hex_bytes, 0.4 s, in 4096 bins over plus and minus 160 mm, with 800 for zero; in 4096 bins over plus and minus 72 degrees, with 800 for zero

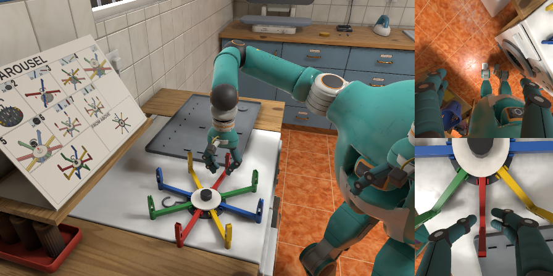R 40 544 684, -1 100 1, -91 -1 41, 24, tips 0 -21 145, 12 21 146, -12 20 146. L 326 383 354, 0 100 0, -51 0 86, 126, tips 0 75 145, 12 -74 147, -12 -74 147. Base. Camera 589, 0 54 84, 100 1 0

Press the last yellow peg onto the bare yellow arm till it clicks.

8078038EB80080080ECE0800800800800800800800800800800800800800800800000800800800800800800800800800800800800
